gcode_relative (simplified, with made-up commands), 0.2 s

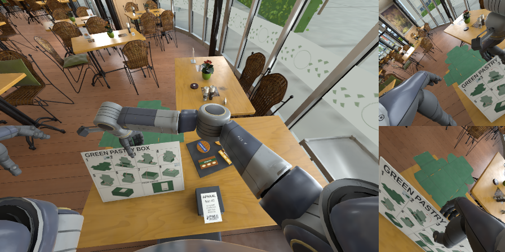R 381 235 248, -41 -10 -91, 88 20 -42, 41, tips 15 19 124, 21 74 125, 4 76 125, -12 76 122, -27 78 109. L 308 470 405, 0 0 -100, -100 0 0, 96, tips 15 12 123, 21 -106 124, 4 -106 125, -13 -107 122, -28 -104 102. Base. Head -3 52. Camera 108 -1 757, 62 -3 -78, -5 -100 0

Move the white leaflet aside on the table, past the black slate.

T1 G91 G1 X0.0 Y0.0 Z0.0 A0.0 B0.0 C0.0 S33.6
T1 M100 (thumb) 0.0 4.5 -0.1
T1 M100 (index) 0.0 -4.4 0.0
T1 M100 (middle) 0.0 -3.9 0.0
T1 M100 (ring) 0.0 -4.8 0.0
T1 M100 (little) 0.0 -4.8 0.0
